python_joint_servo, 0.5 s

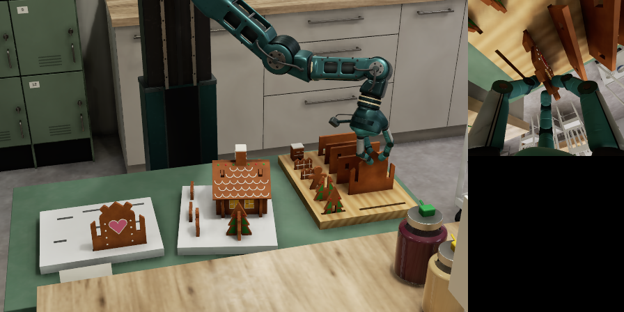R joints -51 46 50 -26 -102 -67, 436 414 142, -4 26 -97, -44 86 25, 20, tips 0 -18 152, 16 9 152, -16 9 153. Torso joints 811. Base. Camera 1893 -441 1030, -84 26 -47, 30 95 -1
arm.servo_j([-0.895, 0.800, 0.865, -0.448, -1.775, -1.178])
arm.gripper.move(0.020)
arm.move_thumb(0.000, -0.018, 0.152)
arm.move_index(0.016, 0.009, 0.152)
arm.move_middle(-0.016, 0.009, 0.153)
torso.move(0.811)
base.move(0.000, 0.000, 0.000)

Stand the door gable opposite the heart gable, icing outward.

arm.servo_j([-0.897, 0.808, 0.829, -0.446, -1.749, -1.162])
arm.gripper.move(0.000)
arm.move_thumb(0.000, -0.012, 0.152)
arm.move_index(0.013, 0.008, 0.153)
arm.move_middle(-0.008, 0.004, 0.153)
